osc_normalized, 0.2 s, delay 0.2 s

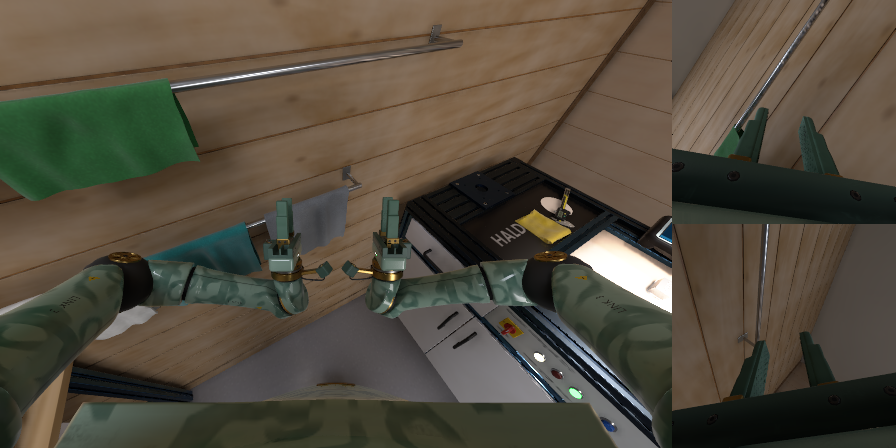R 431 -109 1220, 58 0 82, -82 -1 58, 35. L 430 104 1219, 58 -1 82, 82 0 -58, 35. Base. Head 0 49. Camera 103 0 1534, 66 0 -75, 0 -100 0

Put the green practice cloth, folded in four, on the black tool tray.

[0.000, 0.000, 0.000, 0.000, 0.000, 0.000, 0.37, 0.000, 0.000, 0.000, 0.000, 0.000, 0.000, 0.37, -0.110, 0.125, 0.175, 0.000, 0.000]
